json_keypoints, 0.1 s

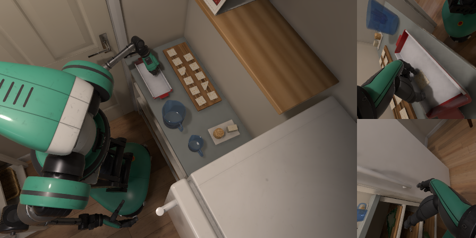R 186 -235 767, 68 73 -11, 66 -67 -36, 96, tips 15 -12 123, 21 106 124, 4 106 125, -13 107 122, -28 104 102. L 202 577 870, 16 41 -90, -53 80 27, 38, tips 15 -10 125, 14 -83 126, 6 -44 71, -10 -41 63, -22 -40 57. Base. Camera 348 -225 2089, 3 37 -93, 99 9 7
{"right": {"points": [104.6, -322.1, 779.9, 147.9, -196.3, 787.1, 223.9, -273.5, 745.9], "thumb": [15.0, -12.1, 123.1], "index": [21.1, 105.7, 124.2], "middle": [4.0, 106.3, 125.3], "ring": [-12.5, 106.7, 121.6], "little": [-28.1, 104.4, 102.2]}, "left": {"points": [182.3, 527.9, 977.4, 186.4, 600.8, 877.8, 217.3, 554.0, 861.8], "thumb": [14.9, -10.2, 124.7], "index": [14.2, -83.3, 125.8], "middle": [6.0, -43.8, 71.0], "ring": [-9.7, -41.0, 63.0], "little": [-21.6, -39.8, 57.0]}, "base": [0.0, 0.0, 0.000]}

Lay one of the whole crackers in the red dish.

{"right": {"points": [104.6, -322.1, 779.9, 147.9, -196.3, 787.1, 224.0, -273.6, 745.9], "thumb": [14.9, -12.0, 123.1]}, "left": {"points": [179.2, 532.1, 976.9, 176.7, 615.3, 885.6, 206.6, 570.1, 862.5], "thumb": [14.9, -9.6, 124.7], "index": [14.6, -84.4, 125.9], "middle": [6.0, -43.9, 73.5], "ring": [-9.7, -41.0, 64.9], "little": [-21.4, -39.8, 58.5]}, "base": [0.0, -0.1, 0.000]}
